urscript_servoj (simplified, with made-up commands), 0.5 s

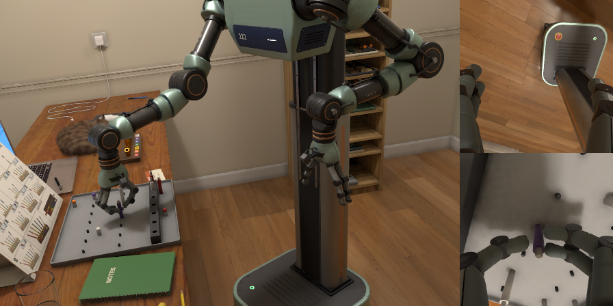R joints 34 -10 47 -8 -82 0, 577 -141 784, -1 0 -100, 99 11 -1, 16, tips 0 -17 129, 12 16 131, -12 16 131. L joints -57 14 141 8 -83 101, 131 261 840, 0 0 -100, 0 -100 0, 126, tips 0 75 145, 12 -74 147, -12 -74 147. Torso joints 788. Base. Camera 895 1005 1429, -49 -77 -40, -82 57 -9
right: servoj([0.5974, -0.1740, 0.8205, -0.1457, -1.4325, 0.0066])
right: rq_move(223)
right: set_thumb([0.000, -0.017, 0.129])
right: set_index([0.012, 0.016, 0.131])
right: set_middle([-0.012, 0.016, 0.131])
left: servoj([-0.9961, 0.2426, 2.4556, 0.1338, -1.4469, 1.7588])
left: rq_move(0)
left: set_thumb([0.000, 0.075, 0.145])
left: set_index([0.012, -0.074, 0.147])
left: set_middle([-0.012, -0.074, 0.147])
set_torso([0.788])
set_base([0.000, 0.000, 0.0000])

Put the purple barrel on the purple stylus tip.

right: servoj([0.5968, -0.1733, 0.8147, -0.1453, -1.4242, 0.0067])
right: rq_move(243)
right: set_thumb([0.000, -0.013, 0.129])
right: set_index([0.012, 0.011, 0.131])
right: set_middle([-0.012, 0.011, 0.131])
set_base([0.000, 0.000, 0.0002])
